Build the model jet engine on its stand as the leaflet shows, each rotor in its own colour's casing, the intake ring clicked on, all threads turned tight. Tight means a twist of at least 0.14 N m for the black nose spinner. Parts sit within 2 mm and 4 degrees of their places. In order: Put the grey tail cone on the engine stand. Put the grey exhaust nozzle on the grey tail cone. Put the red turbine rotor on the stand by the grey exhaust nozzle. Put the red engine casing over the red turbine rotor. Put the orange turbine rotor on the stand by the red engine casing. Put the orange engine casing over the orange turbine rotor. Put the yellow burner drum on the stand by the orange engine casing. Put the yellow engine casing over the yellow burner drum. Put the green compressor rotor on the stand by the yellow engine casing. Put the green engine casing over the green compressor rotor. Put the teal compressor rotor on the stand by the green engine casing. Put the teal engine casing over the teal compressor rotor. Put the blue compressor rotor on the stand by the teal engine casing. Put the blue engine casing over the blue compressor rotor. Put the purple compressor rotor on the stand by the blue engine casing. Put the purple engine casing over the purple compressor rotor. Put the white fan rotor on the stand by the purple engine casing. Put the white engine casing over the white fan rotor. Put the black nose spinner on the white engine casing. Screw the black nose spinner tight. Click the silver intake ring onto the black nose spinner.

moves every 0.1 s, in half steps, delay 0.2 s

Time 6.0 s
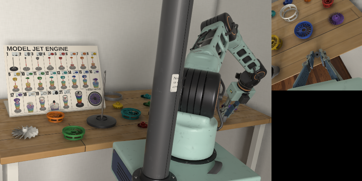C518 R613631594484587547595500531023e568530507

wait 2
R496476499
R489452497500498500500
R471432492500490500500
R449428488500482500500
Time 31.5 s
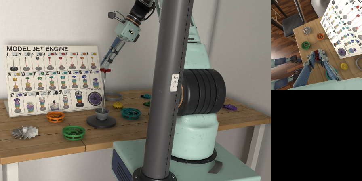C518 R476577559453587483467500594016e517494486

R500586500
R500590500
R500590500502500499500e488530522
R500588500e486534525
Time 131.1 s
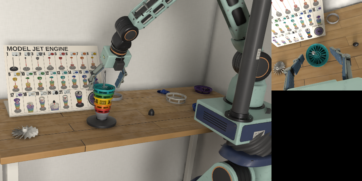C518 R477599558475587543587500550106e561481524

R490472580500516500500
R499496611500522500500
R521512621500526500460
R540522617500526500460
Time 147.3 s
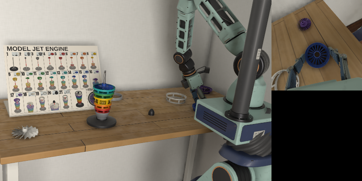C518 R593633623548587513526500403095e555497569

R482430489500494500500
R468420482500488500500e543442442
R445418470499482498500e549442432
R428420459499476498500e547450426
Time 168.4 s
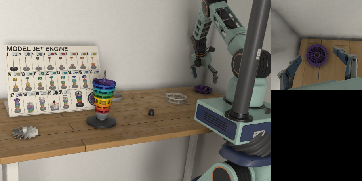C518 R612622705534587536573500432124e584514605

R498500501
R498500501
R498502501
R499516502
R497530505
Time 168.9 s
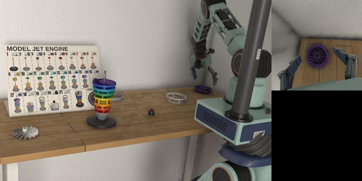C518 R612623705534587537573500432124e584515606

R497536505
R499532504
R501530502
R500524500
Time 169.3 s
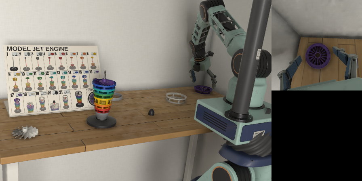C518 R611629706534587537573500432124e583519608

R499514498
hold
hold
R500500500500500500460
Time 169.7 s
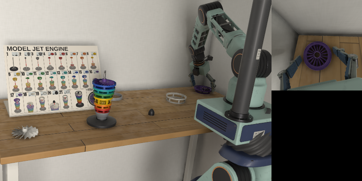C518 R611634706534587537573500432124e583523609

R500500500500500500460
R500500500500500500460
R501500502500500500460
R500500500500500500490
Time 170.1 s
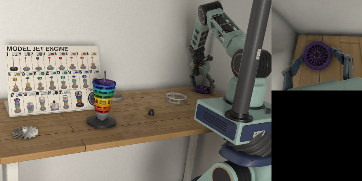C518 R611634706534587537573500432106e583522609

R500500500500500500490
R500500500500500500490
hold
hold
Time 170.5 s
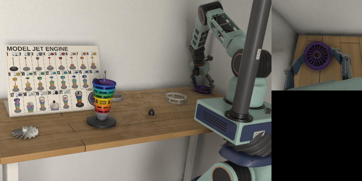C518 R611634706534587537573500432105e583523609

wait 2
R497476497
R491452492500498500500e506462484
R478434475500494500500
R462434457500492500500
R441442434499488498500
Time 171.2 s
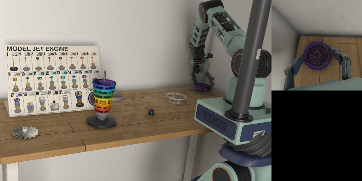C518 R610629706534586537574501432105e583518607

R424454418498484499500
R418464409498482499500
R417468407498482501500
R417468407498484501500
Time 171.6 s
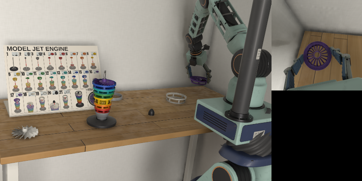C518 R598616692530586541580501440105e577502594

R415468408498482499500
R414468406498482499500
R417468407498482501500
R417468407498482501500e504460422
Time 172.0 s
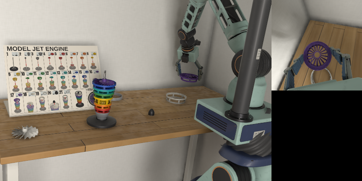C518 R580609672524586545588501452105e571490575

R415468408499482498500e510464426
R416468410499482498500e513470430
R415466408498482501500e518472432
R417468407498482501500e523476441
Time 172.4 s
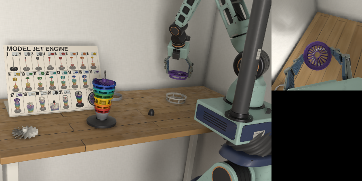C518 R561601651517586548594500465105e571481558

R414468406498480501500
R415468408500482500500
R415466408500482500500
R414468406498482499500
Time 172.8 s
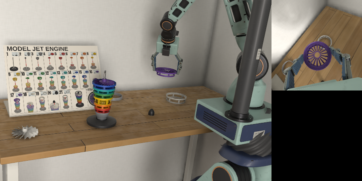C518 R543594631510586549598500480105e576475544

R418468409498482499500
R416468410500480500500
R413466407500480500500
R415468408498482501500
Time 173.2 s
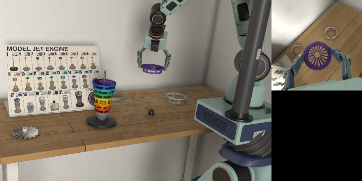C518 R525587611504586550600500493105e580473536

R415468408498482501500
R414468406500480500500
R417468407500480500500
R417468407500480500500
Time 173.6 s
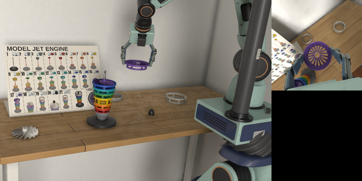C518 R506579590496586550600500508105e580473532

R418470411500482500500
R427476419498484501500
R436484429499484502500
R458500454501490502500
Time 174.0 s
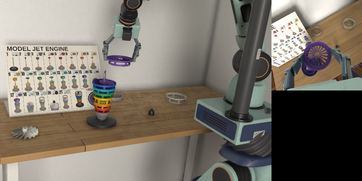C518 R488572570490586550598499522105e574475527

R476512474500494500500
R488514489
R498510499
R500506500
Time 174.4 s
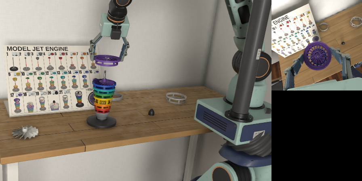C518 R477571559485586548595499530105e569477524

hold
hold
hold
R501520502
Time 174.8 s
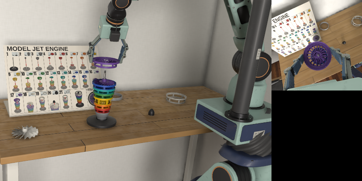C518 R477573558485586548595500530105e568478524

R501540502
R501554502
R500558500
R500552500
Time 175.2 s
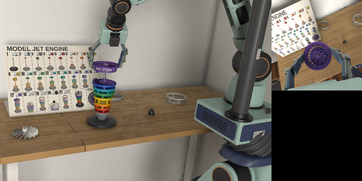C518 R477579559485587548595500530105e566479524

R500536500
R502522499
R500514500
R500512500
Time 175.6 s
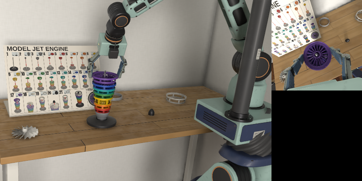C518 R477589559485586548595500530105e562481523

R500510500
R500506500
hold
hold
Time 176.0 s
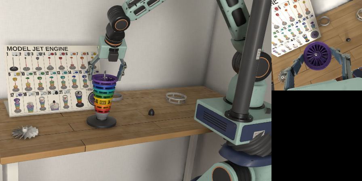C518 R477591559485586548595500530105e561482523

R500502500500500500519
hold
hold
hold
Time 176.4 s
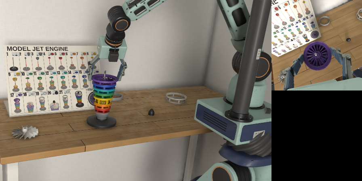C518 R477591559485586548595500530111e561482523

hold
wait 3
R500480487500498500500
R499458473500496500500
R482446459500490500500
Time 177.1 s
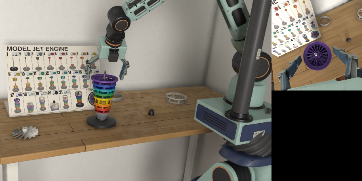C518 R477591559485586548595500530124e561482523

R458446450500484500500
R435466448500478500500
R417490451500472500460
R408516454500468500460
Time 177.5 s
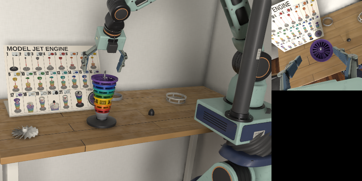C518 R472580550481586546593500538124e564480522

R410534455500470500460
R414548456501472502460
R417556457501470502460
R418560461501470502460
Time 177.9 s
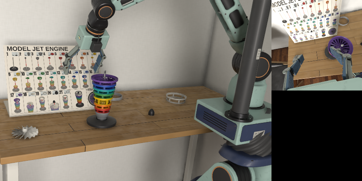C518 R454582540472587541583499556102e553487520

R422562462499472502461
R424564462499474502500
R424566460501474502500
R422566462501474502500
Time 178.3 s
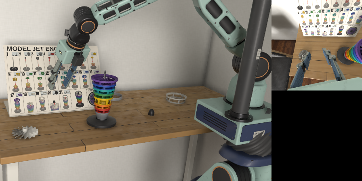C518 R436595531464587535569499573044e541499519

R424568462499474502500
R432566468499476502500
R446564472501480502500
R466554483501486502500
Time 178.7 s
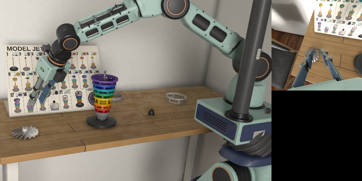C518 R419609522459587527554499584034e529517519

R483542490
R493520498499498502500
hold
hold
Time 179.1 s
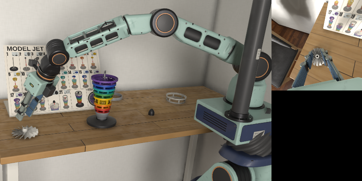C518 R411621518456587523545499589034e523530519

hold
R501512498
R505524494
R504532493
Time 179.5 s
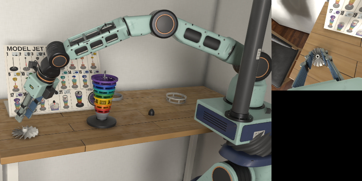C518 R411622518455587523545500589034e523530519

R503530495
R501526498
R499520498
hold
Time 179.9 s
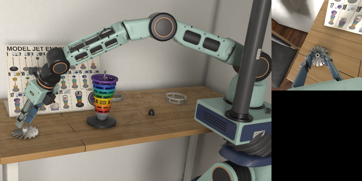C518 R412628517455587523545500589034e522533518

R500504500
hold
R500500500500500500466
hold
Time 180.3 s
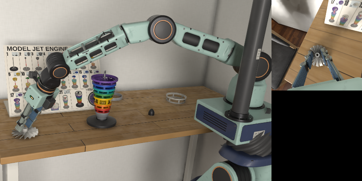C518 R412630517455587523545500589034e522535517

hold
hold
hold
hold
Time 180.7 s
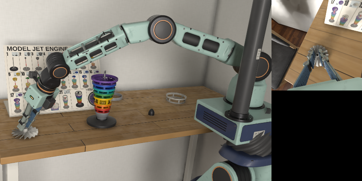C518 R412630517455587523545500589017e522535517

hold
hold
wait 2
R500476500
R500450500
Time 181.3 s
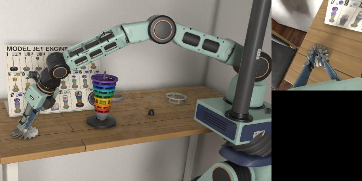C518 R412630517455587523545500589017e522535517

R502430501
R507424504
R515418510500504500500
R528416519500508500500
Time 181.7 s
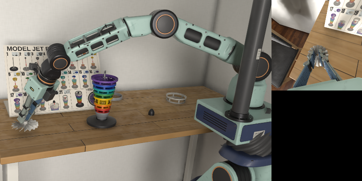C518 R412621517455586523545500589017e524529518

R546424530500512500500
R562428540499516498500
R572436546499520498500
R575442549501522498500
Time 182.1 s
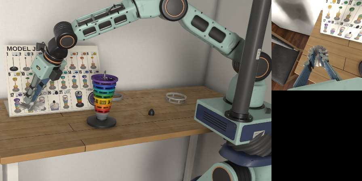C518 R418603521456586525549500587017e530513519

R579444550501522498500
R580442552501522498500
R580442552499522498500
R579444550499522498500
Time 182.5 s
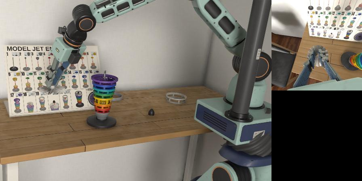C518 R435590531460586531562500579017e543496521

R579444550501522498500
R579444550501522498500
R579442550501520498500
R578444552499520498500
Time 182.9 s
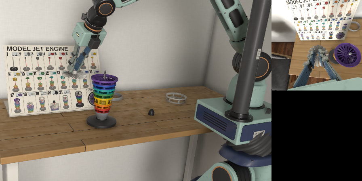C518 R452577542465586537573501568017e557484524

R575450549499520498500
R567460545501520498500
R549480534501516498500
R531500520499510498500
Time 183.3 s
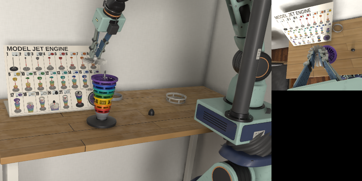C518 R469565553471586541582501557017e572476527

R515510510
R505508503
R498504501
hold
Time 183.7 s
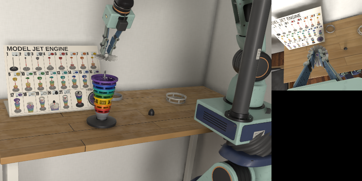C518 R477564558475587543587500550017e577474528

R500502500
hold
hold
hold
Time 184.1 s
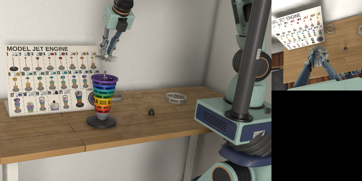C518 R477564558475587544587500550017e577474528

R498514501
R498528501
R498538501
R500538500
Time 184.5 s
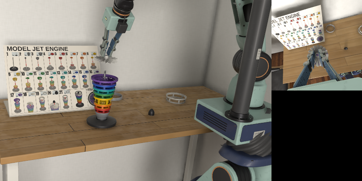C518 R477566558475587543587500550017e576474528

R500528500
R500520500
R500514500
R500510500
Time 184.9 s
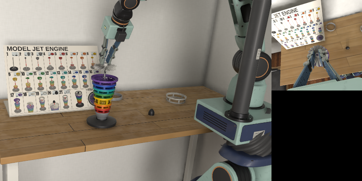C518 R477573558475587544587500550017e574475527

R500506500
hold
hold
hold
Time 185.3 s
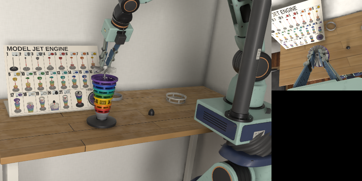C518 R477575558475587544587500550017e573475527

R500514500
R500528500
R500532500
R500526500
R500520500
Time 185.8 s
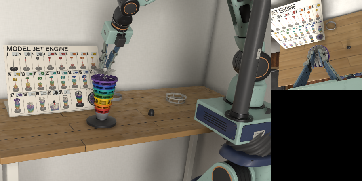C518 R477578558475587544587500550017e571476527

R500514500
hold
R500504500500500500517
hold
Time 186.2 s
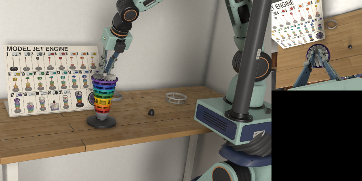C518 R477583558475587544587500550017e569477526

hold
hold
R500498500
hold
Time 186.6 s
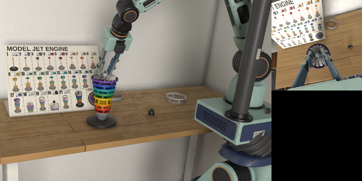C518 R477584558475587544587500550034e569477526

hold
hold
R508480493500502500500
R522460489500504500540
R544458508500512500540
